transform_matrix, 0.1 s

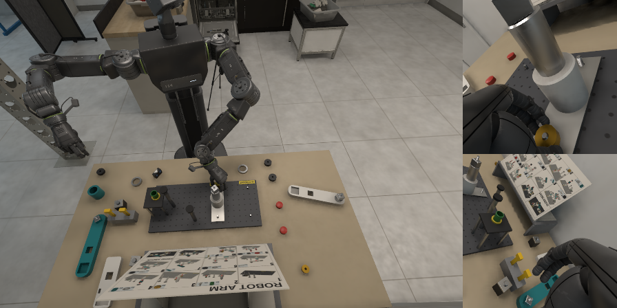R 403 -421 288, 0 0 -100, 97 26 0, 40, tips 12 13 104, 20 65 105, 6 65 105, -8 34 55, -18 33 50. L 576 29 24, 10 -14 -99, -79 -61 1, 25, tips 18 -20 105, 20 -58 106, 4 -56 105, -8 -36 47, -18 -35 43. Base. Camera 1025 -17 899, -57 15 -81, 30 95 -3
right matrix: -0.262 0.965 -0.002 0.403 0.965 0.262 0.003 -0.421 0.003 -0.002 -1.000 0.288; gripper: 0.040; thumb: 0.012 0.013 0.104; index: 0.020 0.065 0.105; middle: 0.006 0.065 0.105; ring: -0.008 0.034 0.055; little: -0.018 0.033 0.050
left matrix: 0.600 -0.794 0.098 0.576 -0.782 -0.607 -0.141 0.029 0.171 0.008 -0.985 0.024; gripper: 0.025; thumb: 0.018 -0.020 0.105; index: 0.020 -0.058 0.106; middle: 0.004 -0.056 0.105; ring: -0.008 -0.036 0.047; little: -0.018 -0.035 0.043
base: 0.000 0.000 0.000

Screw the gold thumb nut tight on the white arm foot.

right matrix: -0.262 0.965 -0.002 0.402 0.965 0.262 0.002 -0.421 0.002 -0.001 -1.000 0.288; ring: -0.009 0.033 0.055; little: -0.018 0.032 0.050
left matrix: 0.596 -0.797 0.097 0.579 -0.785 -0.603 -0.140 0.043 0.170 0.008 -0.985 0.045; gripper: 0.036; thumb: 0.016 -0.012 0.104; index: 0.020 -0.065 0.105; middle: 0.005 -0.064 0.105; ring: -0.008 -0.036 0.049; little: -0.018 -0.034 0.045
